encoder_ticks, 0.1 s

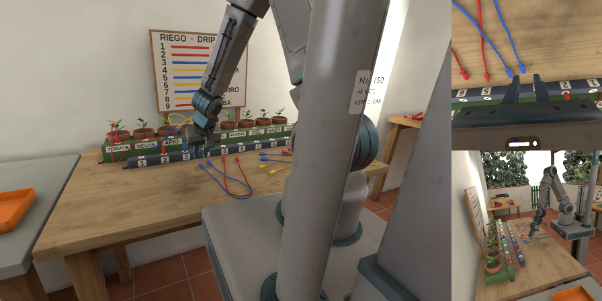R joints -3 24 25 135 -101 20 -62, 480 151 72, 47 2 -88, -5 100 -1, 25. Torso joints 508. Base. Camera -228 299 367, 88 -30 -36, -32 -95 1
2015,2319,2330,3585,900,2274,1338,25,508,0,0,2048

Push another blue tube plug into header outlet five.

2063,2343,2360,3607,688,2279,1457,25,508,0,0,2048
